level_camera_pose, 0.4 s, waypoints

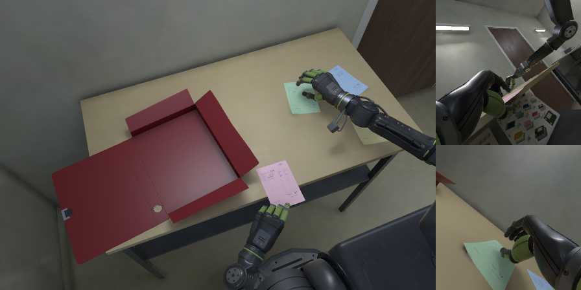R 256 865 717, -47 69 56, -45 -73 52, 26, tips 15 26 125, 21 67 125, 4 67 125, -12 68 122, -28 70 109. L 153 901 297, 47 51 72, -27 86 -43, 19, tips 15 -23 125, 16 -71 126, 6 -43 75, -10 -40 66, -21 -39 60. Base. Camera 904, -3 86 50, 100 4 0
R564716429453569556455427552026t500500500i500500500m500500500r500500500l500500500 L538725324547551572473586457019t500500500i500500500m500500500r500500500l500500500 B500500500

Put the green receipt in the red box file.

Rt501500500 L539725330547551572473586457010t500494500i500506500r499500500
